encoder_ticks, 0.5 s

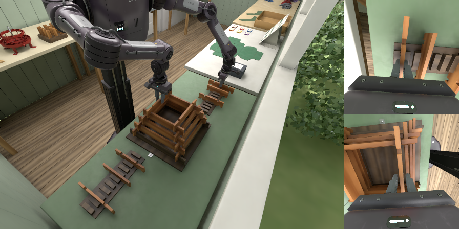R joints 87 6 -111 106 -70 -10 85, 325 32 216, 1 0 -100, -97 -24 -1, 22. L joints 59 63 -120 47 -33 23 -75, 359 626 44, 0 0 -100, 24 -97 0, 9. Torso joints 930. Base. Camera 854 -426 850, -47 50 -73, 69 72 5
3033,2111,783,3251,1252,1939,3017,22,2716,2760,677,2580,1674,2311,1199,9,930,0,0,2048

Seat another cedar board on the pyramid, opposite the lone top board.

3121,2210,796,3351,1242,1997,2853,22,2915,2940,703,2882,1495,2142,1171,0,930,0,0,2048
